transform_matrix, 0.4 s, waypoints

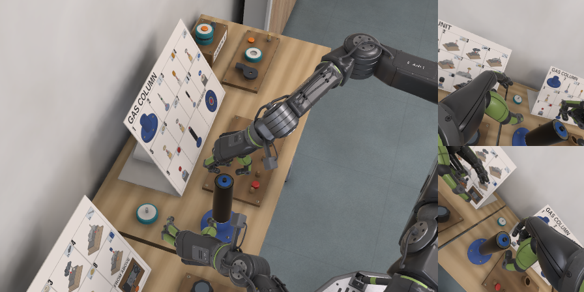R 522 148 225, 1 -1 -100, 89 45 0, 21, tips 16 21 107, 16 72 109, 7 44 69, -10 42 62, -22 40 56. L 523 319 237, 49 -69 -53, -82 -57 -1, 73, tips 15 -3 124, 24 -91 125, 6 -91 125, -10 -40 66, -22 -39 59. Base. Camera 153 937 1427, 28 -56 -78, -87 -49 4
right matrix: -0.451 0.893 0.009 0.522 0.893 0.451 -0.010 0.148 -0.013 0.003 -1.000 0.225; gripper: 0.021; thumb: 0.016 0.021 0.107; index: 0.016 0.072 0.109; middle: 0.007 0.044 0.069; ring: -0.010 0.042 0.062; little: -0.022 0.040 0.056
left matrix: 0.294 -0.822 0.489 0.523 -0.440 -0.570 -0.694 0.319 0.848 -0.011 -0.529 0.237; gripper: 0.073; thumb: 0.015 -0.003 0.124; index: 0.024 -0.091 0.125; middle: 0.006 -0.091 0.125; ring: -0.010 -0.040 0.066; little: -0.022 -0.039 0.059
base: 0.000 0.000 0.000

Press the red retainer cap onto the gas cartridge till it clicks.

right matrix: -0.373 0.928 0.007 0.508 0.928 0.373 -0.008 0.039 -0.010 0.004 -1.000 0.125; thumb: 0.016 0.022 0.106; index: 0.017 0.072 0.108; middle: 0.007 0.043 0.074; ring: -0.010 0.041 0.065; little: -0.022 0.039 0.059
left matrix: 0.294 -0.821 0.489 0.523 -0.441 -0.570 -0.693 0.318 0.848 -0.012 -0.530 0.237; index: 0.024 -0.090 0.125; little: -0.021 -0.040 0.059
